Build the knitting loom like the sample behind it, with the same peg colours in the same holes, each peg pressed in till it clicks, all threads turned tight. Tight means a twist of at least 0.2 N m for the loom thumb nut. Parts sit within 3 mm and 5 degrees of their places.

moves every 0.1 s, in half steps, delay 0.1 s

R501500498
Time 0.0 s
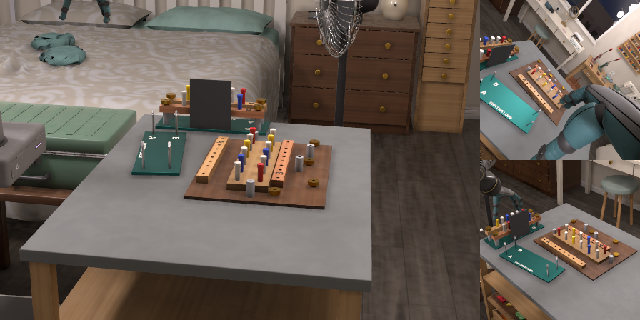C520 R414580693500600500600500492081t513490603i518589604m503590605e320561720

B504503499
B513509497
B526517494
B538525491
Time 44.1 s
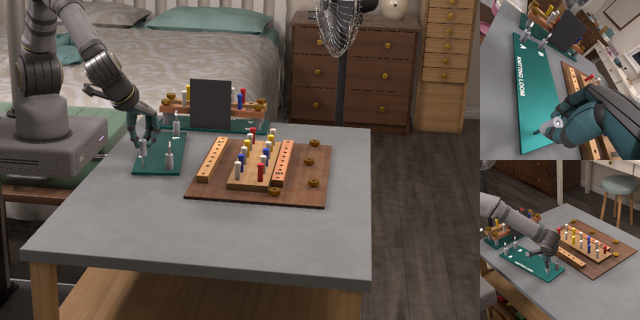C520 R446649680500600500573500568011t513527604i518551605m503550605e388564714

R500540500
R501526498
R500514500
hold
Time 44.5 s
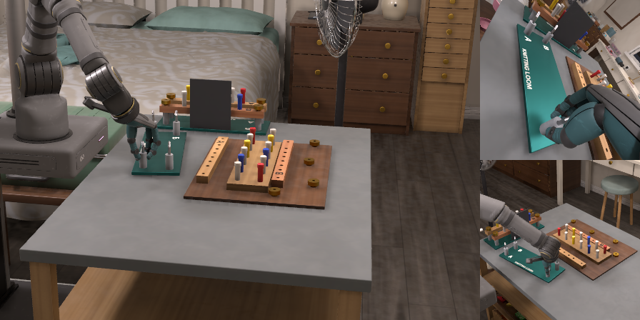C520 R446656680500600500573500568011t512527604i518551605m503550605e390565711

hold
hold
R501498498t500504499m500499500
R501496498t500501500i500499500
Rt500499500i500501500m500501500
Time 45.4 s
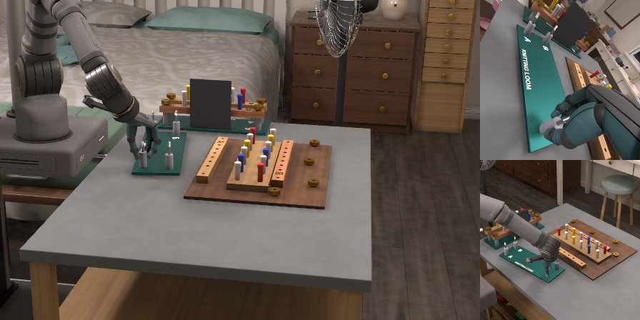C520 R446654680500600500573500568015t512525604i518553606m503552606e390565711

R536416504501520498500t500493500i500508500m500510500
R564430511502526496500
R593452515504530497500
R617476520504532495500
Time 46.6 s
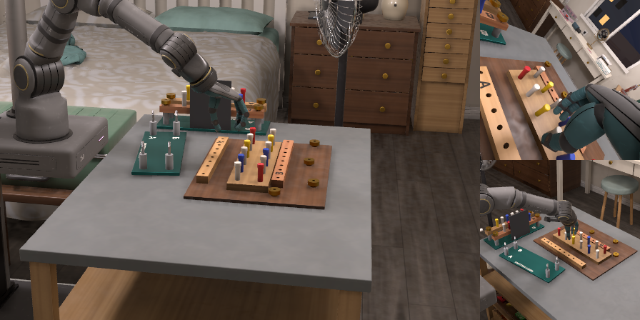C520 R498639688506600502597494525032t513517604i518562606m503562606e404569713

R642502523499538493500
R637508520499536493500
R626518520499534493500
R601536516499530493500
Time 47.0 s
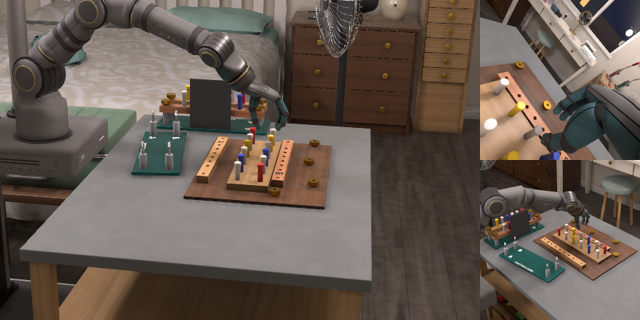C520 R521640691509600501599491505032t513517604i518562606m503562606e418578716

R574554512498526495500
R544558506498520495500
R523554503497514496500
R509538500497510496500
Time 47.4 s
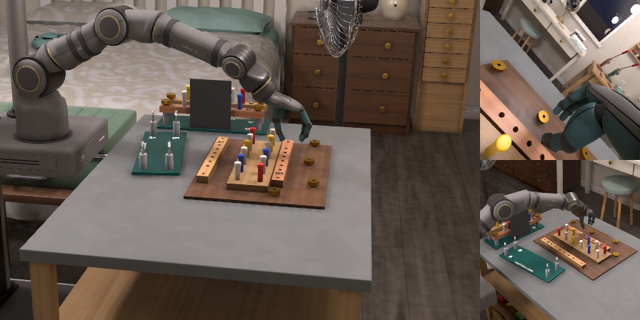C520 R533648693512599499599488491032t513517604i518562606m503562606e428589719

R503526499
hold
R498506499500502500500
hold
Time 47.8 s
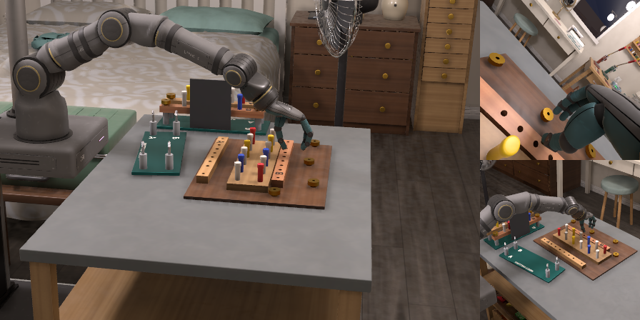C520 R533652693513599498598487487032t513517604i518562606m503562606e430591720

R500500500
hold
hold
R501510498
R501522498
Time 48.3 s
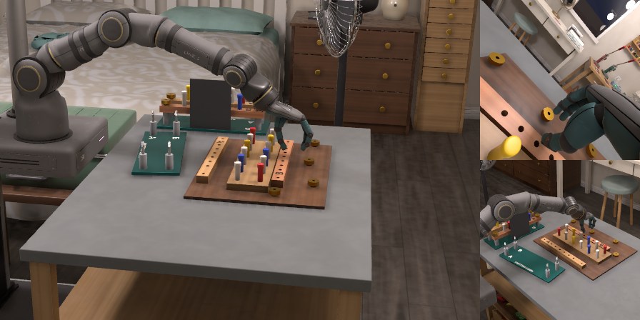C520 R534652693513599498598487487032t513517604i518562606m503562606e430591720

R501528498
R500524500
R498516499
hold
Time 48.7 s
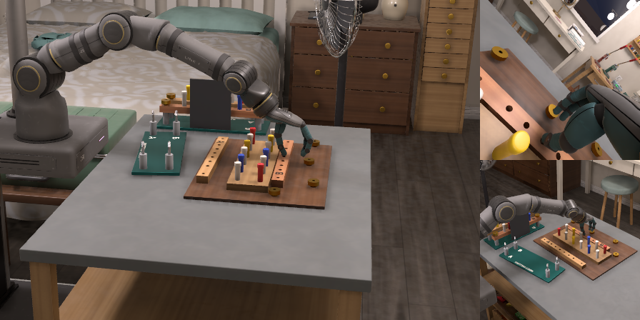C520 R534656693513599498598487487032t513517604i518562606m503562606e430592720

R505500498
R513500497
R521500497
R527500495
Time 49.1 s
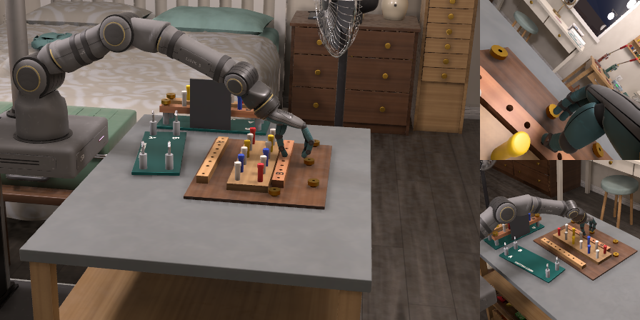C520 R535657693513599498598487487033t513517604i518562606m503562606e431593720

R526500497
R521500497
R510500498t500501500
R500498500
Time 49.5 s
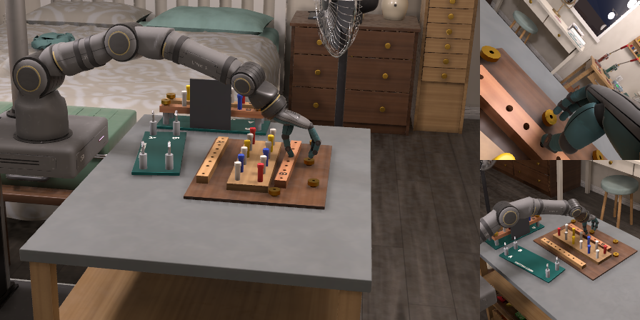C520 R538657692512599498598487487033t513516604i518562606m503562606e434599719

R496498500
Rt499502500
hold
hold
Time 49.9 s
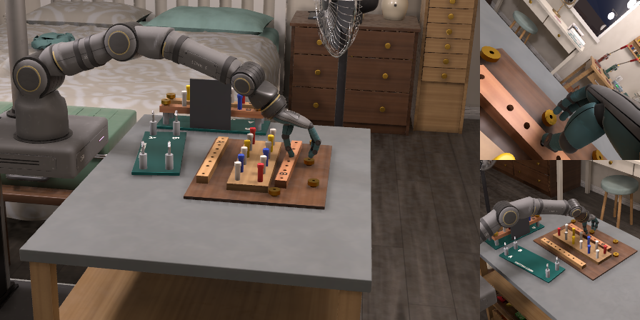C520 R538656692513599498598487487032t513517604i518562606m503562606e434598720

R500496500
R500492500
R500488500
R498484499t500499500
R495480497
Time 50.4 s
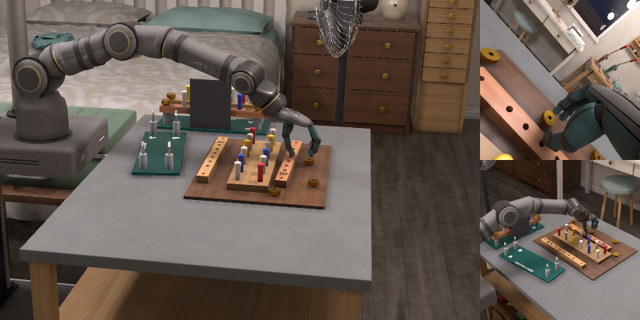C520 R538655692513599498598487487031t512518604i518562606m503562606e433598720

R487478494501502503500
R478486489502504510500
R469496487503508517500
R469506487504508520500
